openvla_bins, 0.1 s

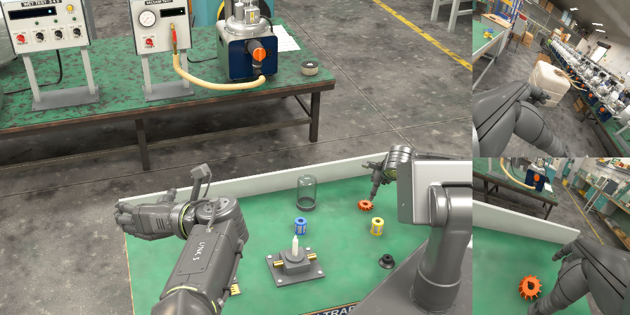R 392 87 1561, -22 77 61, 24 -56 79, 51, tips 13 -4 104, 13 83 105, 5 37 63, -9 34 56, -18 33 50. L -161 76 967, -26 -23 94, 94 -27 20, 81, tips 13 10 103, 18 -89 104, 3 -89 105, -11 -90 102, -24 -88 86. Base. Camera 1058, -3 -82 -57

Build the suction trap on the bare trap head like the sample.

128 128 128 128 128 128 161 128 128 128 128 128 128 128 128 128 128 128 128 128 128 128 128 128 128 128 128 128 255 128 128 128 128 128 128 128 128 128 128 128 128 128 128 128 128 128 128
